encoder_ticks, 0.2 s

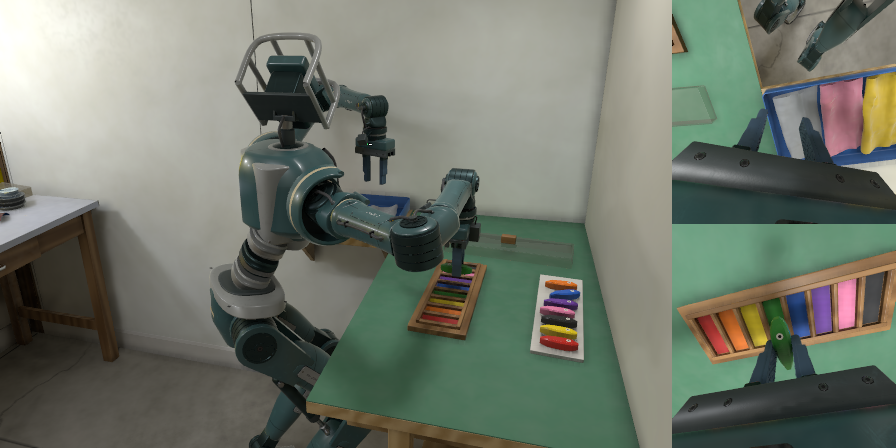R joints 130 84 -120 130 -82 95 -92, 321 -340 84, 0 -1 -100, 69 73 0, 22. L joints 125 34 -95 120 -57 88 -69, 314 88 189, -1 -1 -100, -45 89 0, 45. Torso joints 265. Base. Camera -375 -1331 658, 34 87 -36, 93 -38 -3
3522,3005,682,3523,1120,3127,1002,22,3474,2437,965,3417,1400,3051,1265,45,265,0,0,2048

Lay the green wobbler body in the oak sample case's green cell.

3505,3037,677,3561,1098,3124,1014,20,3475,2437,965,3417,1400,3051,1265,45,265,0,0,2048
